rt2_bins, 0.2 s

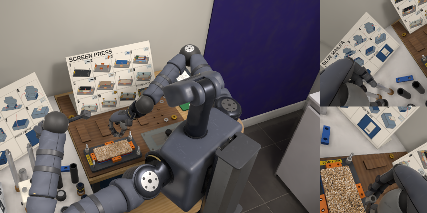R 430 -4 105, -2 7 -100, 94 34 0, 7, tips 15 34 124, 24 55 125, 7 58 126, -10 43 55, -22 42 51. L 401 310 321, -1 0 -100, -97 25 1, 14, tips 15 -27 124, 15 -67 125, 6 -43 74, -10 -40 66, -21 -39 60. Base. Camera -383 739 1311, 46 -57 -68, -73 -67 7

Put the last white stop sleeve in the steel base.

0 123 165 131 125 127 132 255 128 128 128 128 128 128 128 128 128 128 128 128 128 128 128 128 128 128 128 128 128 219 128 128 128 128 128 128 128 128 128 128 128 128 128 128 128 128 128 128
